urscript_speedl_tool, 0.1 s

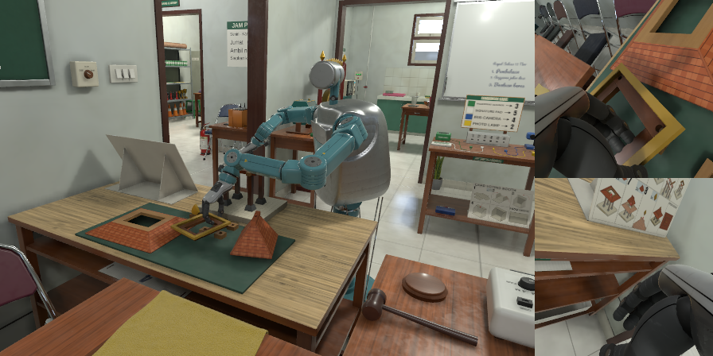R -107 515 1830, 0 100 0, -99 0 -11, 29, tips 15 25 124, 21 69 125, 4 69 125. L -177 524 1184, 5 100 7, 67 -9 74, 26, tips 15 -26 124, 21 -67 125, 4 -67 125. Base. Camera 592, 1 30 95, 100 -2 0

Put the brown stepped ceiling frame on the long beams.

speedl(in_tool([0.000, 0.000, 0.000, 0.00, 0.00, 0.00]), a=5) # right
rq_move(177) # right
set_thumb([0.000, 0.000, 0.000]) # right
set_index([0.000, 0.000, 0.000]) # right
set_middle([0.000, 0.000, 0.000]) # right
speedl(in_tool([0.038, 0.129, -0.043, 0.02, -0.05, 0.63]), a=5) # left
rq_move(224) # left
set_thumb([0.000, 0.000, 0.000]) # left
set_index([0.000, 0.000, 0.000]) # left
set_middle([0.000, 0.000, 0.000]) # left
set_base([0.000, 0.000, 0.00])
